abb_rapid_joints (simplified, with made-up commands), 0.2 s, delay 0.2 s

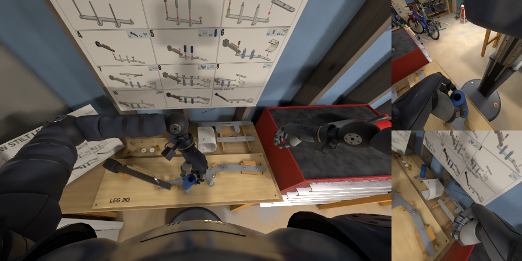R joints 16 108 -45 127 95 -19 -2, 385 -363 251, -1 9 -100, 90 43 3, 3, tips 15 38 125, 21 56 125, 4 56 125, -13 57 122, -28 58 109. L joints 71 27 -90 117 100 -72 -14, 264 10 226, -33 30 -89, 33 92 19, 19, tips 14 -23 124, 14 -69 125, 6 -45 63, -10 -43 56, -22 -42 51. Torso joints 852. Base. Camera 124 -3 723, 59 -3 -80, -4 -100 0
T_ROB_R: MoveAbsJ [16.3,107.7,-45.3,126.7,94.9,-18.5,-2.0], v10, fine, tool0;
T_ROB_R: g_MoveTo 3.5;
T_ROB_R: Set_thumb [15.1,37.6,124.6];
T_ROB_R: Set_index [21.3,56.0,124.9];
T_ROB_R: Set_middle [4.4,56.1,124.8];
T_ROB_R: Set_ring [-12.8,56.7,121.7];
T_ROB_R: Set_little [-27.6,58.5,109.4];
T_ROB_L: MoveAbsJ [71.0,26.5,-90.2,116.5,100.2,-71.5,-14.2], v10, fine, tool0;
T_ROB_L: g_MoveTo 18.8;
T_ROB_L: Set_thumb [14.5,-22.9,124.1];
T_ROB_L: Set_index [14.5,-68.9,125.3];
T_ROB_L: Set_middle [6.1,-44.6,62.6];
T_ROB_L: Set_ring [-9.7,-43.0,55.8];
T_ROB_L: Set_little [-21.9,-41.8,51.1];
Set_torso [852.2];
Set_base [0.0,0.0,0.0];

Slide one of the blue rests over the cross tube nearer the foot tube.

T_ROB_R: MoveAbsJ [16.2,107.7,-45.3,126.7,94.8,-18.5,-1.9], v10, fine, tool0;
T_ROB_R: g_MoveTo 3.3;
T_ROB_R: Set_thumb [15.1,37.7,124.7];
T_ROB_R: Set_middle [4.4,56.0,124.7];
T_ROB_R: Set_little [-27.6,58.4,109.5];
T_ROB_L: MoveAbsJ [69.1,29.4,-89.1,116.7,101.4,-70.3,-18.6], v60, fine, tool0;
T_ROB_L: g_MoveTo 3.7;
T_ROB_L: Set_thumb [16.1,-43.7,118.2];
T_ROB_L: Set_index [18.0,-47.8,118.3];
T_ROB_L: Set_middle [6.1,-44.6,62.5];
T_ROB_L: Set_ring [-9.8,-43.2,55.6];
T_ROB_L: Set_little [-21.2,-41.1,51.2];
